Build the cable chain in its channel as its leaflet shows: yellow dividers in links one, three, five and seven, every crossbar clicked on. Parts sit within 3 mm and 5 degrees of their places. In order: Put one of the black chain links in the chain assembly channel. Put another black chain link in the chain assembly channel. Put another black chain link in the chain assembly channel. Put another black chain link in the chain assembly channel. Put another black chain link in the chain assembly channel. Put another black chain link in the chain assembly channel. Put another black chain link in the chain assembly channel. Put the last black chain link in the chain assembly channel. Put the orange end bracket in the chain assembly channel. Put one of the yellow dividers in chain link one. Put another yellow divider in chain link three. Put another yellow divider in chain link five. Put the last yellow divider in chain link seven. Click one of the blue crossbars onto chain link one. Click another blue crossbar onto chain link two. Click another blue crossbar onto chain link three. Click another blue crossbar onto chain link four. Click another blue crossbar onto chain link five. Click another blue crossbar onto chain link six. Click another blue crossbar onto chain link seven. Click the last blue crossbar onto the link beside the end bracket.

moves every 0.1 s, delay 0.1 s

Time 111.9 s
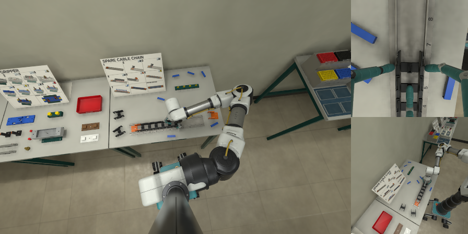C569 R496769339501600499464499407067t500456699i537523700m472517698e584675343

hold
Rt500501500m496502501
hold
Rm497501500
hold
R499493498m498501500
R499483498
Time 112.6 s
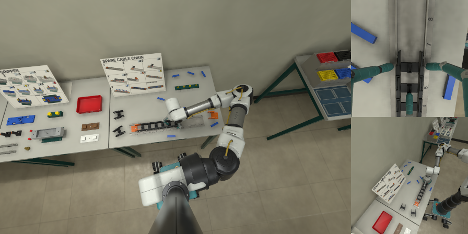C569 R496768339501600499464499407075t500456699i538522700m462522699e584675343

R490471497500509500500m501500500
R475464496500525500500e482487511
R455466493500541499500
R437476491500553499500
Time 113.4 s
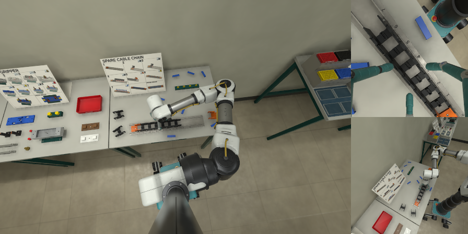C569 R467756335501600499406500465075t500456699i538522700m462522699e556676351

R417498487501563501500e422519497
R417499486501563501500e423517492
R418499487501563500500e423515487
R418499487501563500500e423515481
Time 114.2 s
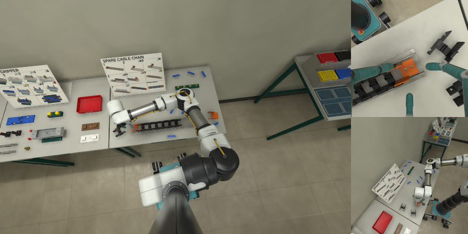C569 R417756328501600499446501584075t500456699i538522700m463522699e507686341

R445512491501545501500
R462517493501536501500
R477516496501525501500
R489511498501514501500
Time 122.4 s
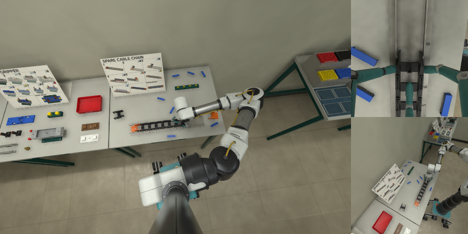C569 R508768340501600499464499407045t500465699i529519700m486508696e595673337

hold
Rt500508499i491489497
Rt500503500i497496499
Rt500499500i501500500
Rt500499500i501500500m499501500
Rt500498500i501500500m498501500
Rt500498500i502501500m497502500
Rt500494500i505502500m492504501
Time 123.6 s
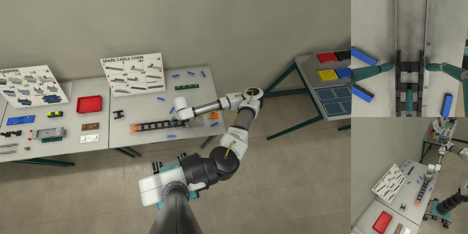C569 R508769340501600499464500407073t500454699i538523700m467519698e595673337

Rm497502501
hold
Rm497502500
R499498499
R499491499m497502500
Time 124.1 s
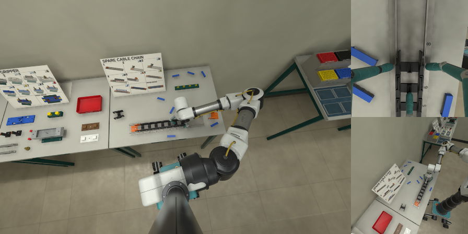C569 R508768340501600499464500407074t500456699i538522700m463522699e595673337

R499482499
R499472499m501500500
R499466498
R499467498m501499500
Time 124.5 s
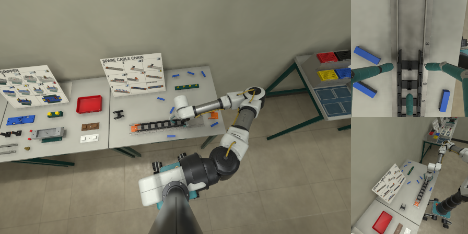C569 R508762340501600499464500407075t500456699i538522700m462522699e596670337

R499471499
R500481499
hold
hold
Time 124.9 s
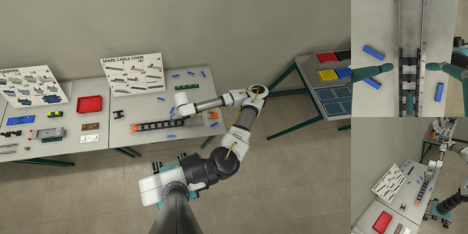C569 R508755340501600499464500407075t500456699i538522700m462522699e597667337

R499498499
hold
hold
B498504500
B494514500
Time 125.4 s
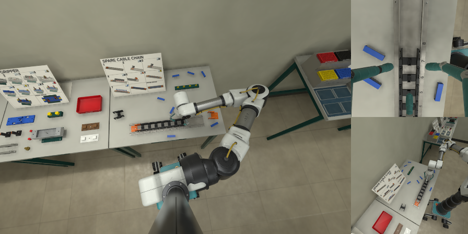C569 R508755340501600499464499407075t500456699i538522700m462522699e596666337

B490525500
B490528500
B493519500
hold
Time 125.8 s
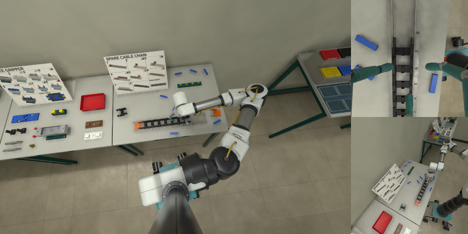C569 R507754341501600500465500407075t500456699i538522700m462522699e596667339

hold
hold
hold
hold
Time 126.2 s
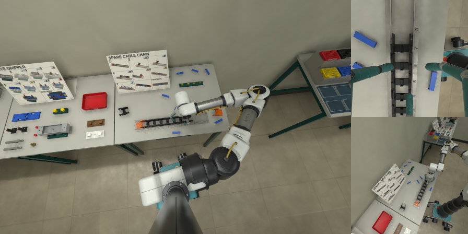C569 R509755341501600499464499407075t500456699i538522700m462522699e598666337

hold
hold
hold
hold
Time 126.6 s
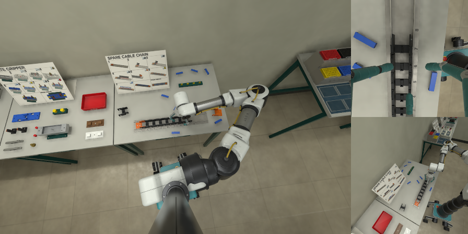C569 R508754340501600499464500407075t500456699i538522700m462522699e597666337

hold
hold
R489499501500509500500
R476499504500519500500
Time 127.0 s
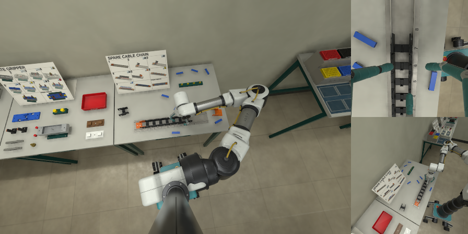C569 R507754341501600499463500407075t500456699i538522700m462522699e596666338

R456499509500533500500
R441499512500545500500
R428499515501555500500
R422499516501561500500e431515525
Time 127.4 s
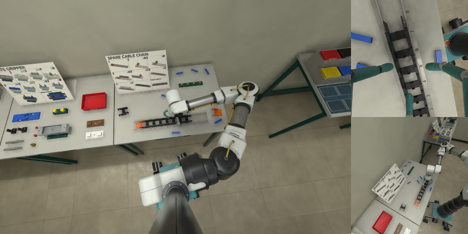C569 R492755344501600499428500430075t500456699i538522700m462522699e581670345

R418499517501564500500e427515521
R417498517501566500500e426514516
R417499517501566500500e425514511
R417499517501566501500e424513506
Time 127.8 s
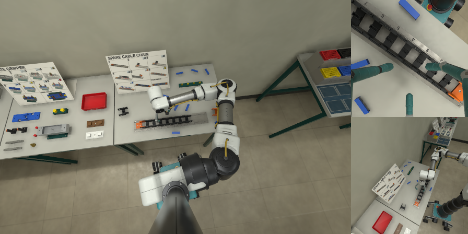C569 R467755350501600499400501493075t500456699i538522700m462522699e557675351

R417499517501566501500
R417498517501566501500
R417498517501566500500
R418499517501565500500
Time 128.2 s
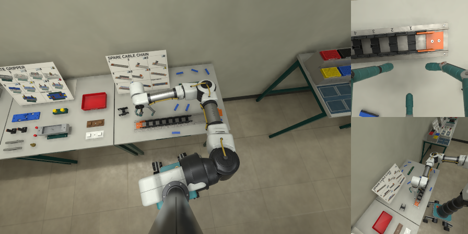C569 R441754356500600499420501560075t500456699i538522700m462522699e532678350

R418500517502565500500e417505478
R420501516502564500500e417501472
R427506515502559500500e421499467
R437511513502553501500e428500465
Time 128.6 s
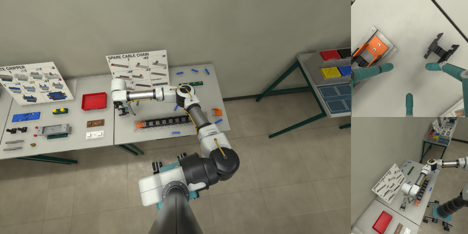C569 R417755361501600499477501597075t500456699i538522700m462522699e506679342

R455518509502543501500
R472520506502533501500
R486516503502520501500
hold
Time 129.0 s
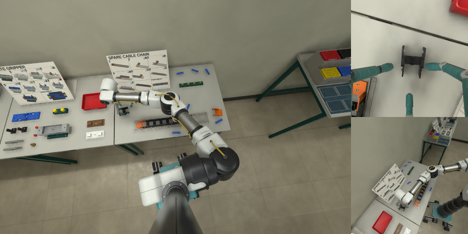C569 R406761364501600499518501598075t500456699i538522700m462522699e492681334

R498503500
hold
hold
R501499499500500500500
hold
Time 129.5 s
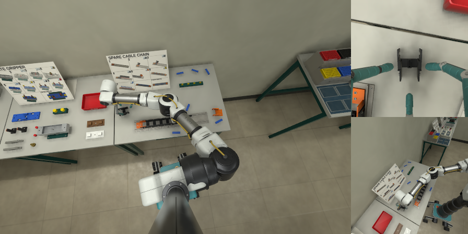C569 R405762364500600500521500598075t500456699i538522700m462522699e492681333

R501499499
R501503499
R501507499500501500500
R501513499
R500516499
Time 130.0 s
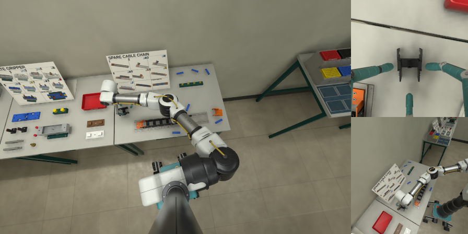C569 R405764364500600500522500598075t500456699i538522700m462522699e491682332

R500516499500500500500
R500513498t500502500i498499500m502499500
Rt500503500i496498500m504498500
Rt500507500i490494499m510495499
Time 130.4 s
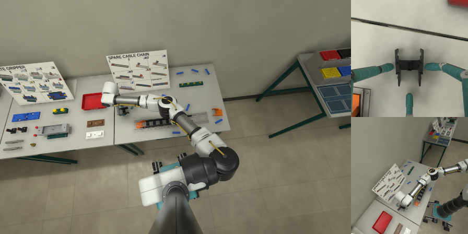C569 R405769364500600500522500598071t500458699i536521700m464521699e490684331

Rt500501500i498499500m501499500
Rt500506499i494496499m506496499
Rt500510498i490493497m510494498
Rt500512498i486492497m514492497
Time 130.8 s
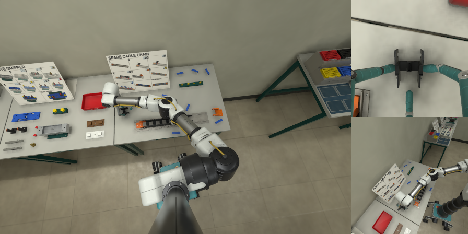C569 R405769364500600500522500598056t500463699i530519699m473515698e490685331

R500499499i488491497
Rt500512498i488487497m506497499
Ri490485497
hold
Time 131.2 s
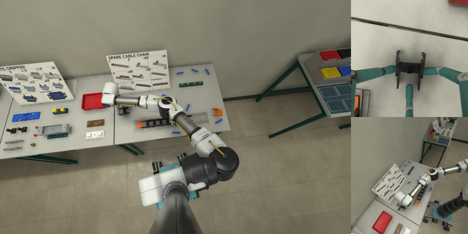C569 R405769364500600500522500598046t500465698i527521699m484510696e490685331

hold
R500497499i491484497
R500487499
R503474498
R517462497500501500500e527488522
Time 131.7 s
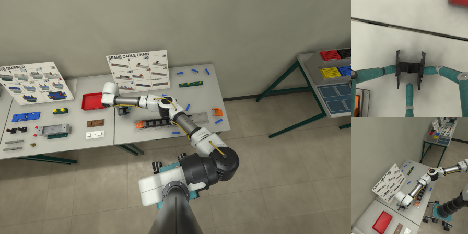C569 R405768364500600500522500598046t500465698i528520699m484509696e491684332

R536457495e548489533
R558465493500502500500e570496539
R575477491499503500500
R585489489
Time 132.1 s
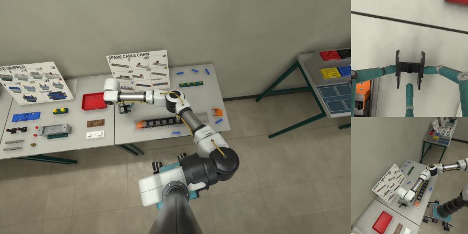C569 R416756363500600500523500597046t500465698i528520699m484509696e510682343

R589495488499503499500i491484497
R590498487499503499500e590509514
R590499487499503499500
R590499487499503499500
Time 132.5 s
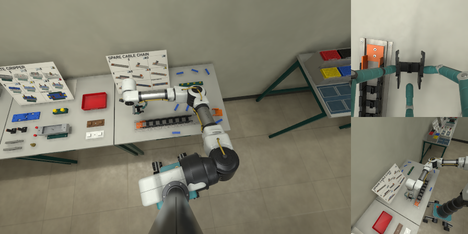C569 R443754360499600500526500597046t500465698i529519699m484509696e538685349

R590500487499503499500
R589500488499503499500
R589500488499503499500e587495483
R589499488499503499500e586490478
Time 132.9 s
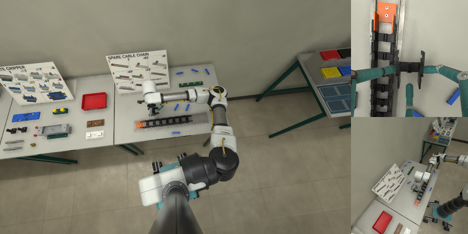C569 R470754357499600500529500596046t500465698i529519699m484509696e566686346

R588499487499503499500e586486472
R588499487499503499500
R588499487500503499500
R588499487
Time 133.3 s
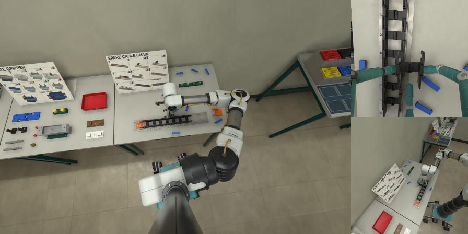C569 R498754354499600500532500595046t500465698i529519699m484509696e592682336

R587500487500503499500
R581501488
R571504490499502499500
R553510492499502499500
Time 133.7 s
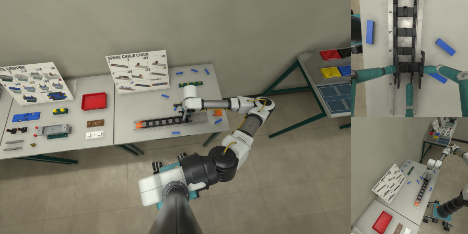C569 R525755350499600500535500594046t500465698i529519699m484509696e614675321

R536515494i490483496
R519513496
hold
hold
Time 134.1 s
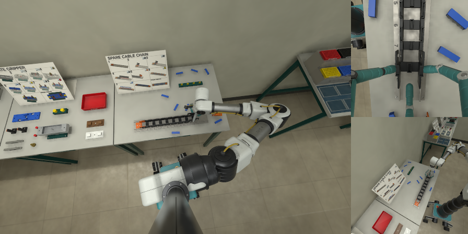C569 R536759349500600499536501593046t500465698i529518699m484509696e619672314

R500500499
hold
hold
R500500501501500500500
R500500502502501500500
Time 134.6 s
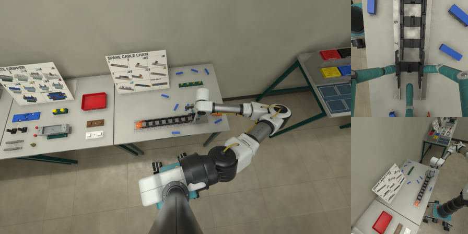C569 R537760349500600499536501593046t500465698i530518699m484509696e619673314

R500501502
R499502501
R499505499
R499509499
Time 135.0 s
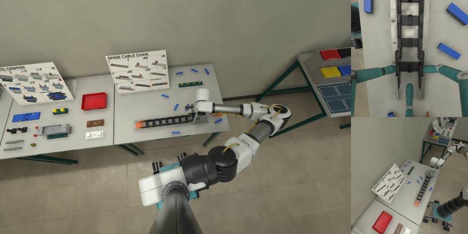C569 R537761350500600501537499593046t500465698i530518699m484509696e619673314

R499513499
R499515499
R499515498
R500513498
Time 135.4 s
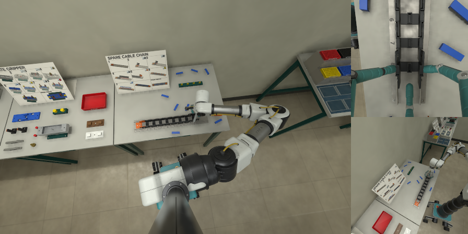C569 R537765350500600501537499593047t500465698i530518699m484509696e619675314

R500509499
R500506499
hold
R499501499
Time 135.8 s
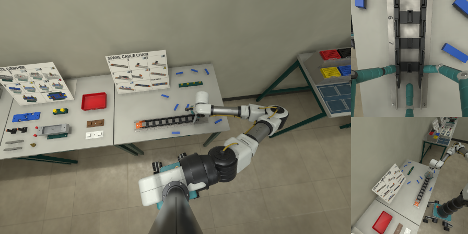C569 R537768350500600501537499593047t500465698i530518699m484509696e619676314

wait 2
Rt500506499i494492498
Rt500501500i500500501
Rt500499500i501500500m499501500
Rt500498500i501500500m498501500
Rt500498500i502500500m497501500
Rt500498500i502501500m497502500
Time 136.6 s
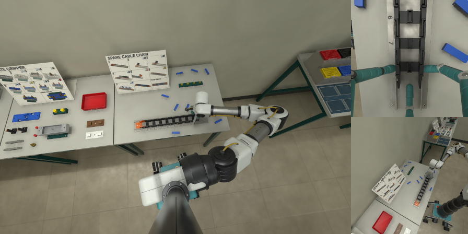C569 R537768350500600501537499593051t500462699i532520699m482510696e619676314

Rt500492501i507503500m487507502
Ri506502500m484509503
Rt500497500i503501500m486508502
Rt500502500m493504501
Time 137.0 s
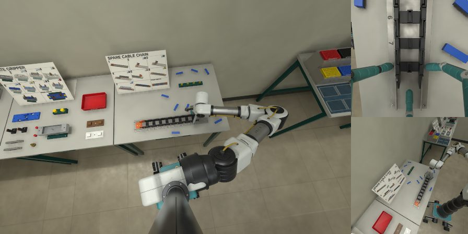C569 R537768350500600501537499593072t500455699i538522699m466519699e618676314

Rt500502500m497502501
Rm498501501
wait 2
R500492499
R500482498e505488498
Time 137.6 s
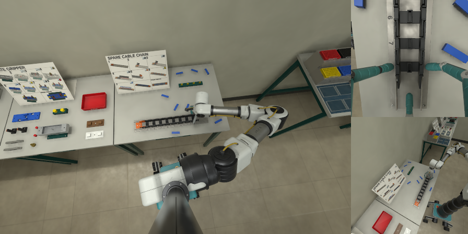C569 R537768350500600501537499593074t500457699i537522699m462522700e619676314

R509471501500501500500
R525464505500502500500
R545467511500503500500
R562476516500504500500
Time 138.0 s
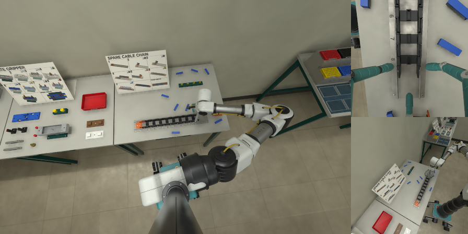C569 R543759352500600501538499592074t500457699i537522699m462522700e623669310

R573487519499505500500
R578494521499505500500
R576500520499505500500
R569505518500505500500
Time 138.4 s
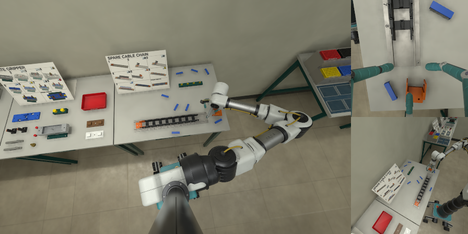C569 R566756358499600500543500590074t500457699i537522699m462522700e631660298

R556510514
R540516509500503499500
R524516505
R511511502
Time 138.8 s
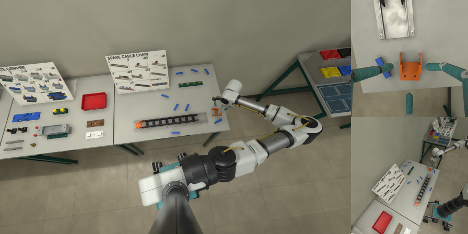C569 R581760362499600499546501589074t500457699i537522699m462522700e633657293

hold
hold
hold
hold
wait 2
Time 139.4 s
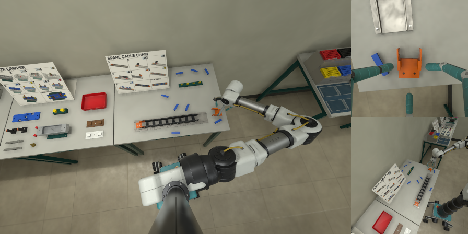C569 R582762363500600500547500588074t500457699i537522699m462522700e633657293

R498498499
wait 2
R499503498501501500500
R499508497
R500513497
R500516498
